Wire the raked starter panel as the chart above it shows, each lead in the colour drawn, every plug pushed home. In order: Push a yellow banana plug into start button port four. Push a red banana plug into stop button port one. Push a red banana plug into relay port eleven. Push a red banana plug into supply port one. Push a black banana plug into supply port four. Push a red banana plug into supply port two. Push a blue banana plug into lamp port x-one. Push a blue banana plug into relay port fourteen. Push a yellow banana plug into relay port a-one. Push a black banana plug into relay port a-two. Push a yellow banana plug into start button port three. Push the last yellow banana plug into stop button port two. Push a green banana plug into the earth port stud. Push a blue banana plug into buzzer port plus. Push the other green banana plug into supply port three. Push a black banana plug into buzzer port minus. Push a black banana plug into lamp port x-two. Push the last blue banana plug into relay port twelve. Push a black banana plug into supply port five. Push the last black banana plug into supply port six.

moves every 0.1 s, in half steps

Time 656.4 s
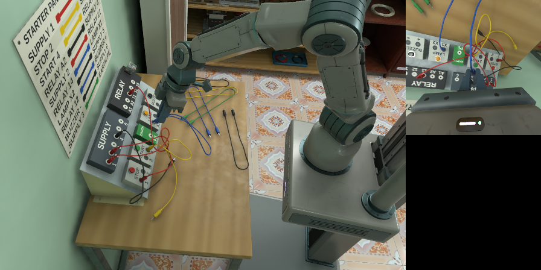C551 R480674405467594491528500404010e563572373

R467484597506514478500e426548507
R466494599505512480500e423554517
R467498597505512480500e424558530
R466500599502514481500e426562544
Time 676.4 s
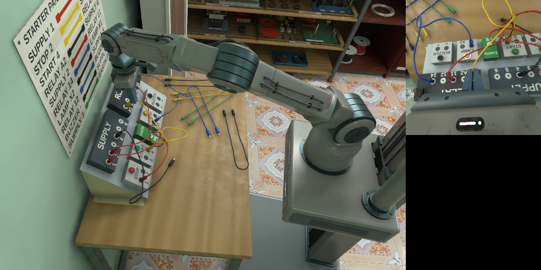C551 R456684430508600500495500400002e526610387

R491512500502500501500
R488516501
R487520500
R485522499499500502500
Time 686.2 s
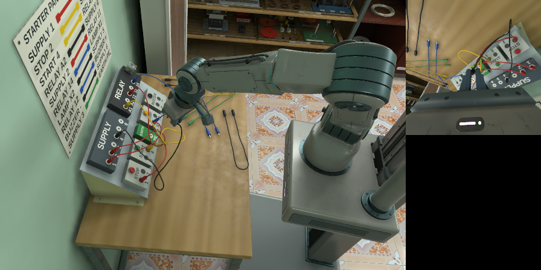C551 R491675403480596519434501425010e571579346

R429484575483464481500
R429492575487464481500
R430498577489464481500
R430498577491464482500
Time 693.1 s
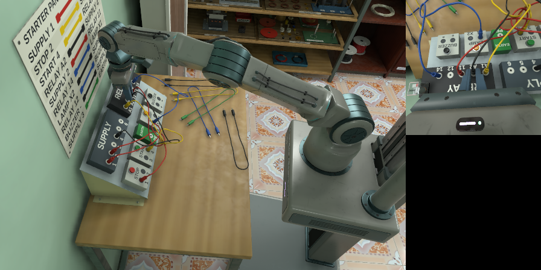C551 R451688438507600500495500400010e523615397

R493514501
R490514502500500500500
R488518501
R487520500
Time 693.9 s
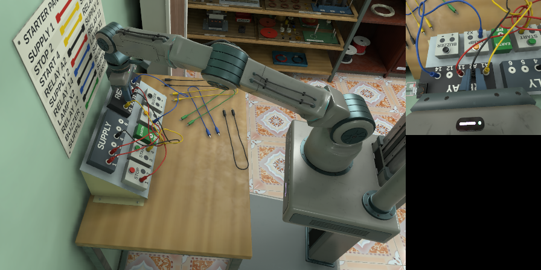C551 R450689438508600500494500400010e522618399

hold
hold
R488516501
R487518500500500500500
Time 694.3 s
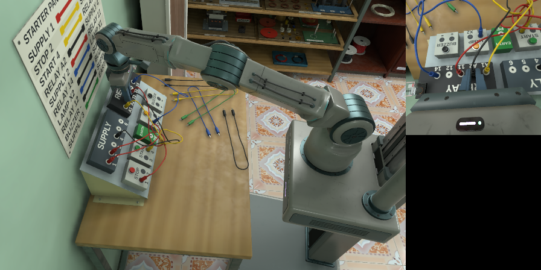C551 R450689438508600500494500400010e522619399

R487520500
hold
hold
R493510501
R500502500500502500511
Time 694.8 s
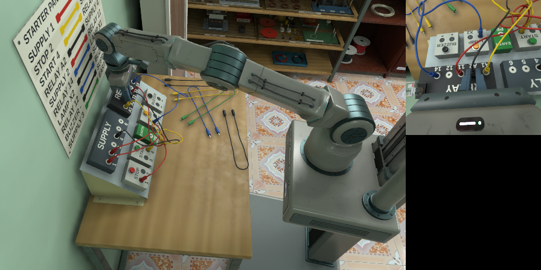C551 R450689438509600500494500400010e522620399

R500500500
hold
hold
R504494500
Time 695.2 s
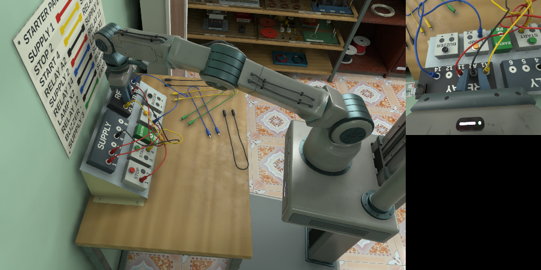C551 R450689438509600499494500400021e522619399

R527480500
R547468498e525442461
R539474497
hold
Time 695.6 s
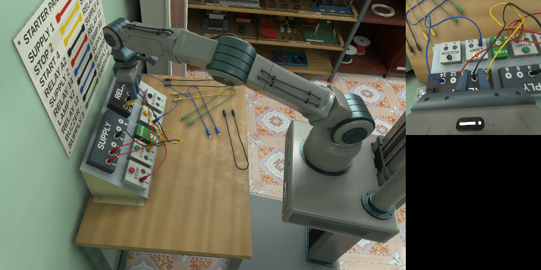C551 R457685438509600500494500400021e526610394

hold
R499500502500500500479
hold
R500500500
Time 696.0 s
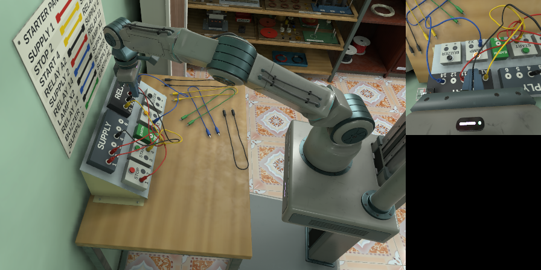C551 R457685438509600500494500400002e526610394

hold
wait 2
R498502499
R496506500
R493508501
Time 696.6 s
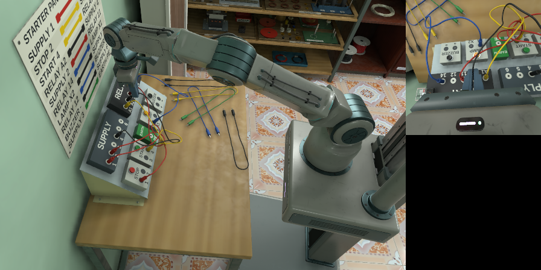C551 R456685438509600500494500400002e525611394

R490510502
R488514501500498500500
R487518500
R485520499
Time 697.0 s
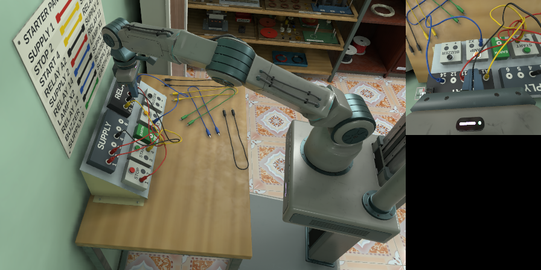C551 R456685438510600500494500400002e525612395

R482524500
R479524499
R476528500
R473532500
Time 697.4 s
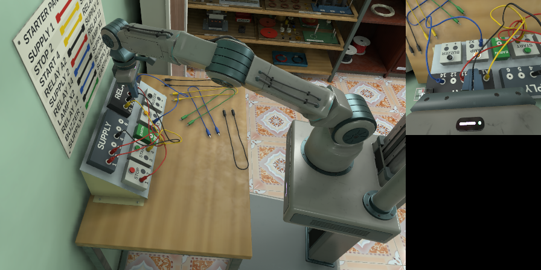C551 R456686439511599500494500400002e524614396

hold
R491506500499500502500
R492506498501500503500
hold
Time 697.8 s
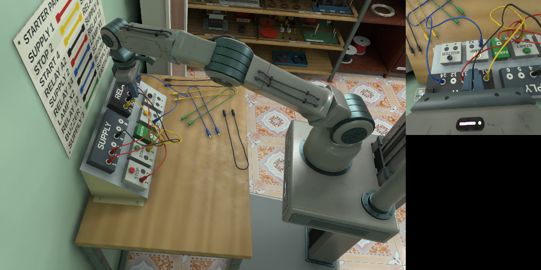C551 R456686438512599500494500400002e524613396

hold
hold
R489510499
R492508498500500504500
R496506498
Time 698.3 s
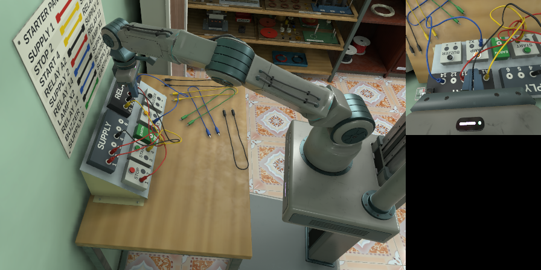C551 R456685438511599500494501400002e525612395

R501502498
R501500498
R501500498
R501500498
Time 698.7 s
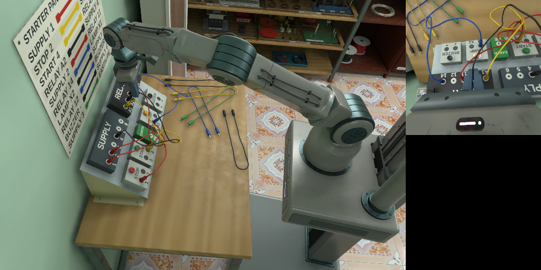C551 R457685438510600500494501400002e525610394

hold
hold
R502498501
R503496499
hold
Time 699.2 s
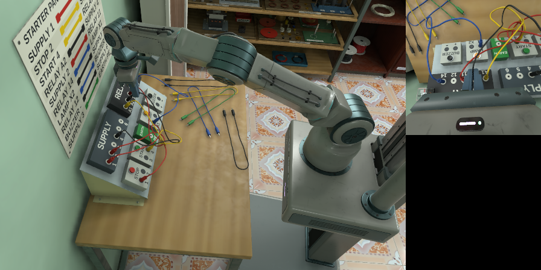C551 R457685438509600500494500400002e526610394

hold
hold
R504494500
R506492501
hold
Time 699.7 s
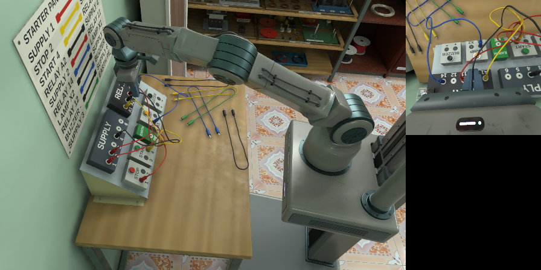C551 R457684438509600500494500400002e526609393

hold
R504494500500500500500
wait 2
R502496501
R499500502500500500519
hold
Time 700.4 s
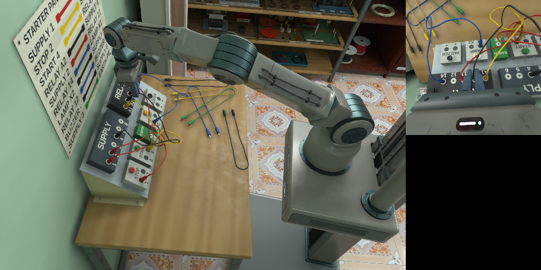C551 R457684438509600500494500400020e526609394

hold
R499502497
R501496498
R503474499
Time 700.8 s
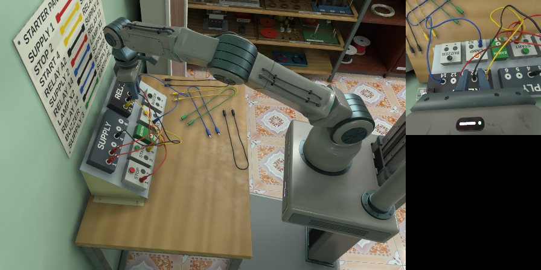C551 R457684438509600500494500400021e526609394

R508446502499500502500
R517424510498496504500
R528418525499492506500
R545444550501490516500e542436500
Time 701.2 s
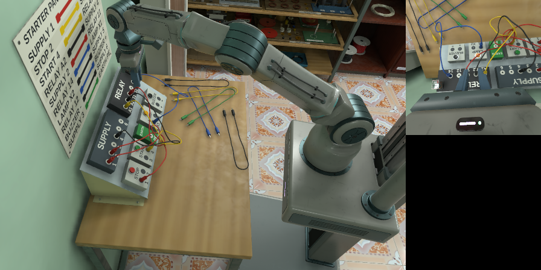C551 R460670440506600499497500400021e531601395

R559478572501486525500
R566496580500484529500
R566500585499486530479
R563510581498488532500
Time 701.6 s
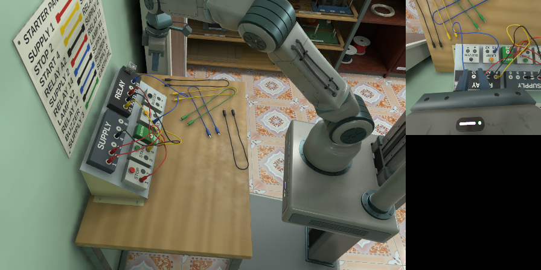C551 R473667457486599499508500400010e543586399

R561522576497488534500e551458551
R558538570497488534500
R551554564495488533500
R544570556496490531500
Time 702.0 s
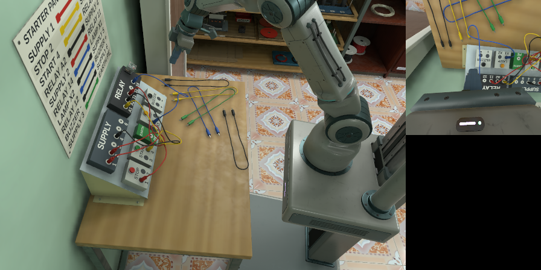C551 R485675472461592493516499401000e553580413

R538580549497492530500
R532588540495492529500e506534585
R527592535495490529500e498546588
R522596528494492526500
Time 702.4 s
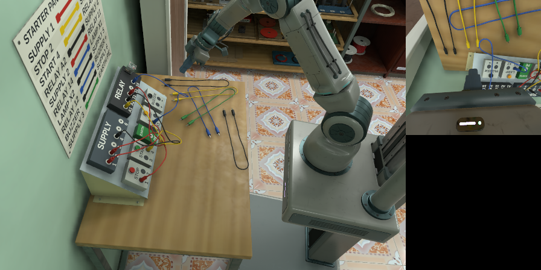C551 R492694481443581487522500403000e555586431

R514596522495492524500
R504588511496494518500
R493574501498496513521
R486554493498498508500
